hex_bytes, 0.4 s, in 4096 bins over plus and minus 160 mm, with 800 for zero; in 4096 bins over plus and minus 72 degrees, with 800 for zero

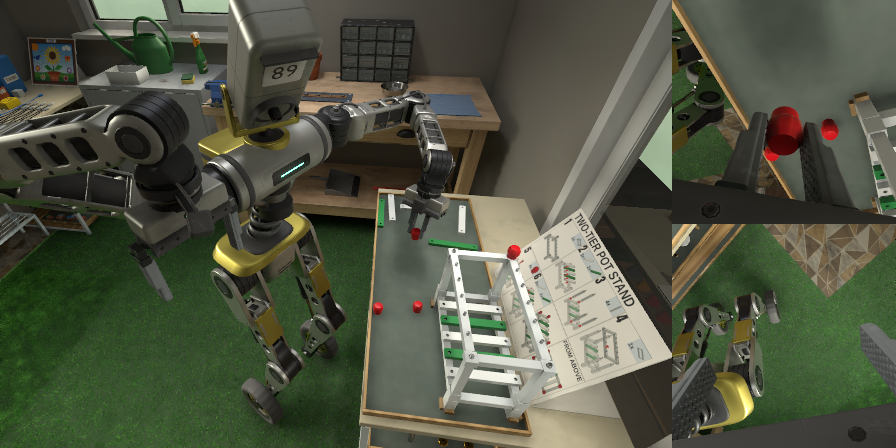R -195 370 340, 0 100 0, -62 0 -78, 110. L 222 663 731, -14 98 -15, 75 0 -66, 26. Base. Camera 844, -1 66 76, 100 1 0

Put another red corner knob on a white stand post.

8008008008008008000005EDB145647178013AEFFF800800800
